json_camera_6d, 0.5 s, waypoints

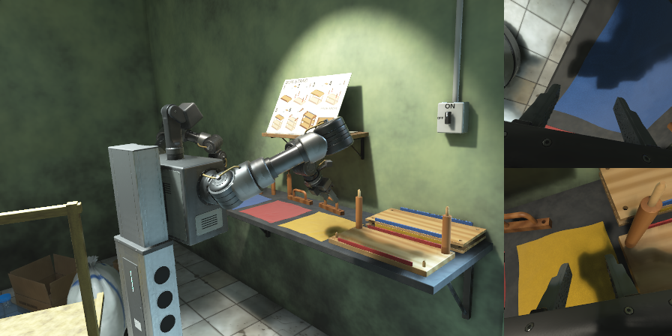R 323 125 1488, 59 64 49, 55 13 -82, 47. L -135 136 1933, 20 91 36, 54 -41 73, 74. Base. Camera 1368, -6 -98 -19
{"right": {"position": [0.323, 0.125, 1.488], "rotation": [0.588, -0.759, 0.279, 0.554, 0.126, -0.823], "gripper": 0.047}, "left": {"position": [-0.135, 0.136, 1.933], "rotation": [-0.814, -0.045, 0.579, 0.543, -0.410, 0.732], "gripper": 0.074}, "base": [0.000, 0.000, 0.000]}

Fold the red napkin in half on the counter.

{"right": {"position": [0.277, 0.137, 1.532], "rotation": [0.612, -0.725, 0.314, 0.568, 0.127, -0.813], "gripper": 0.044}, "left": {"position": [-0.110, 0.138, 1.913], "rotation": [-0.563, -0.188, 0.805, 0.785, -0.426, 0.449], "gripper": 0.067}, "base": [-0.001, 0.000, 0.000]}
